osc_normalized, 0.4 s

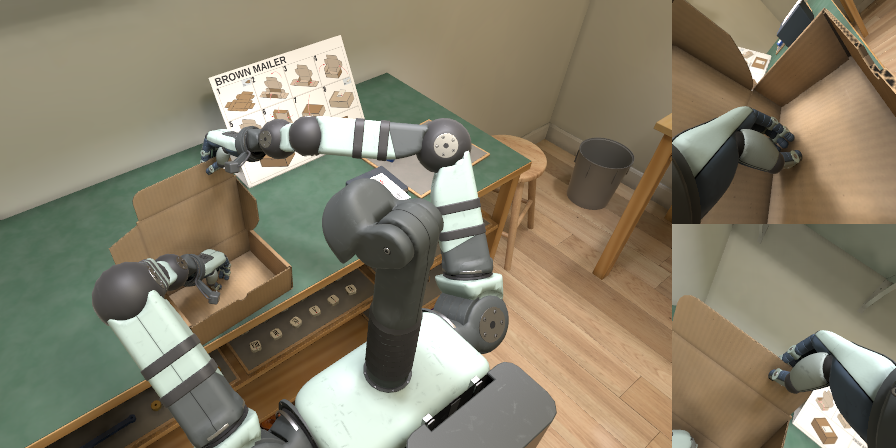R 607 -10 1081, 32 36 -87, 92 8 37, 0, tips 13 33 104, 17 43 105, 4 42 104, -10 40 102. L 547 34 818, 8 -15 -99, -50 85 -17, 14, tips 13 -26 104, 18 -53 106, 4 -53 105, -10 -53 102. Base. Camera -223 311 1753, 57 -44 -70, -61 -79 1

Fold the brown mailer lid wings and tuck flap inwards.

[-0.206, -0.019, -0.025, 0.157, -0.399, 0.067, 1.00, 0.000, 0.000, 0.000, 0.000, 0.000, 0.000, 0.000, 0.000, 0.000, 0.000, 0.000, 0.000, -0.003, 0.001, 0.002, 0.000, 0.000, 0.000, 0.39, 0.000, 0.000, 0.000, 0.000, 0.000, 0.000, 0.000, 0.000, 0.000, 0.000, 0.000, 0.000, 0.000, 0.000, 0.000]
